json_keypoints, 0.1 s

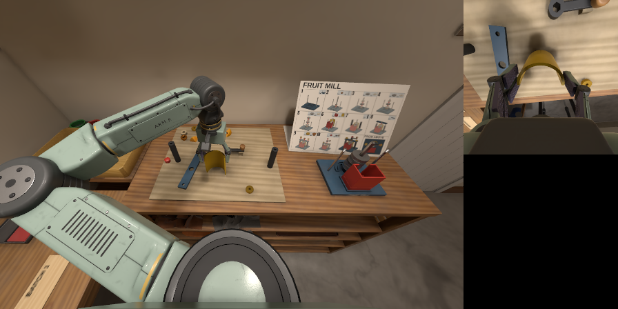R 606 63 903, 0 0 -100, -15 -99 0, 80. Base. Head 0 49. Camera 234 0 1338, 66 0 -75, 0 -100 0
{"arm": {"points": [605.7, 62.5, 1022.8, 613.2, 112.5, 903.0, 598.3, 13.4, 902.6]}, "base": [0.0, 0.0, 0.000], "head": [0.002, 0.848]}

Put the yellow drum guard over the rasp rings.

{"arm": {"points": [605.6, 60.6, 1042.8, 612.5, 105.6, 922.9, 599.1, 16.3, 922.6]}}
